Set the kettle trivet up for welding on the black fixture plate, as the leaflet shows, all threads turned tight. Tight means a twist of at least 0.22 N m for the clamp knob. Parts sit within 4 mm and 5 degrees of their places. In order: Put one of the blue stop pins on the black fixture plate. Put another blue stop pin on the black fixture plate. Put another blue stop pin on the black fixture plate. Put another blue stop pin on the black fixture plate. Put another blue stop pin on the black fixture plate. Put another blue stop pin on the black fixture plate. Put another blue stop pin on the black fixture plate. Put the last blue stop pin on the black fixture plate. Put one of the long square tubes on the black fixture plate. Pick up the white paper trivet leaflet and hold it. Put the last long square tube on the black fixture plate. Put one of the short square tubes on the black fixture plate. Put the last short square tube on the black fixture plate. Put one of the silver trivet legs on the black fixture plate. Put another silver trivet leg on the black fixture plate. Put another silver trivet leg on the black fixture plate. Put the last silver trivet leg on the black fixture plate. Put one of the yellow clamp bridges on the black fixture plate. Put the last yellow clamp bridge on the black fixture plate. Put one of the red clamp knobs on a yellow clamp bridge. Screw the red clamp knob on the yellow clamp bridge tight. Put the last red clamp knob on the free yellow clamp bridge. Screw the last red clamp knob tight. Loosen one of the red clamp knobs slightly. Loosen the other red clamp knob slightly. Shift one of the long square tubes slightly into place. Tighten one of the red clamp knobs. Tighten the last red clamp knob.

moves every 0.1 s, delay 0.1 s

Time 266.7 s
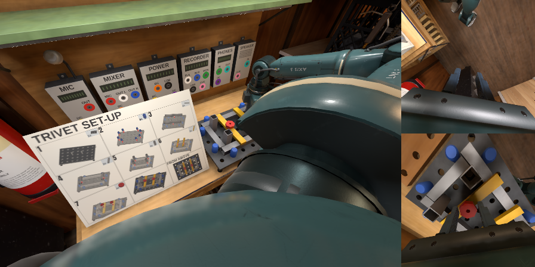C548 R550612377500600500522500402044e596531322 L402584214500600500474500403036e400536138 E451548

R500500500500443500500
R500500500500443500500
R500500500500443500500
R500500500500442500500e501502499
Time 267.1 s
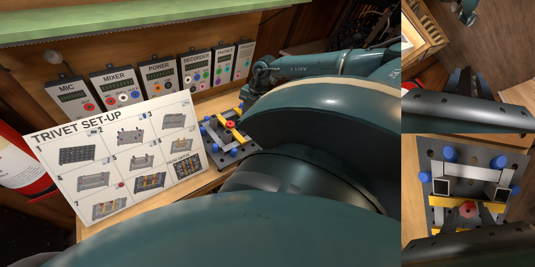C548 R549611377500600500583500445044e596531322 L402584213500600500474500403036e400536138 E451548

R500500500500442500500
R500500500500443500500
R500500500500443500500
R500500500500442500500e501501499
